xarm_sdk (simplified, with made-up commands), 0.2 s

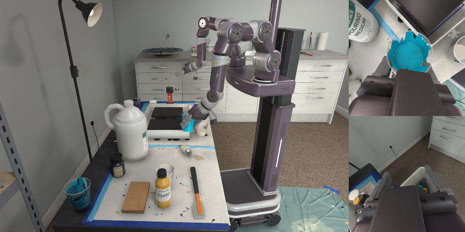R 359 -547 212, 57 -68 -46, -77 -64 0, 86. L 460 214 123, 50 -32 -81, -83 -45 -33, 63. Base. Camera 682 1255 648, -13 -90 -41, -99 15 -2
right.set_servo_cartesian([358.6, -547.2, 212.3, 179.5, -62.3, -49.6])
right.set_gripper_position(779)
left.set_servo_cartesian([459.7, 213.6, 123.1, -157.6, -29.4, -73.0])
left.set_gripper_position(574)
base.move(0.0, 0.0, 0.0)

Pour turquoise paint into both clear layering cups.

right.set_servo_cartesian([358.5, -547.3, 212.3, 179.5, -62.3, -49.7])
left.set_servo_cartesian([421.1, 175.4, 132.1, -154.5, -25.7, -85.9])
left.set_gripper_position(560)
